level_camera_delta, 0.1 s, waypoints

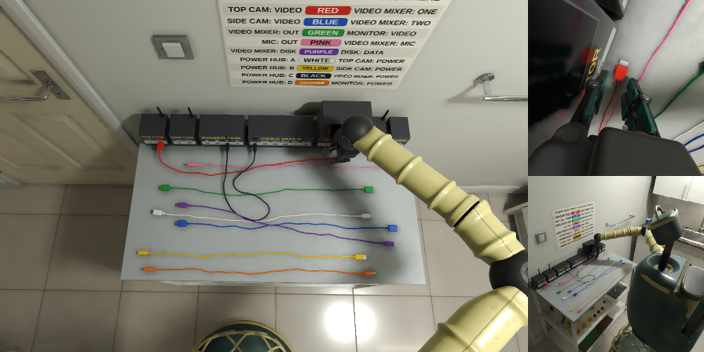R 243 1072 455, -1 99 14, 13 14 -98, 33. Base. Camera 1119, 0 94 33, 100 0 0

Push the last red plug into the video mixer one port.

R499503500 B500500500
